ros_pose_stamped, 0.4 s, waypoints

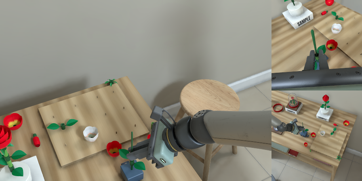R 531 -359 107, 61 -45 -65, -59 -81 0, 10. Base. Camera 764 122 849, -32 -64 -69, -90 44 1
pose: {position: {x: 0.5312, y: -0.3592, z: 0.1068}, orientation: {x: 0.863, y: -0.281, z: 0.398, w: 0.132}}
gripper: {position: 0.0096}
base: {forward: 0.0000, left: 0.0000, turn_left: 0.000}

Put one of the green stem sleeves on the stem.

pose: {position: {x: 0.5312, y: -0.3592, z: 0.1059}, orientation: {x: 0.863, y: -0.281, z: 0.399, w: 0.132}}
gripper: {position: 0.0216}
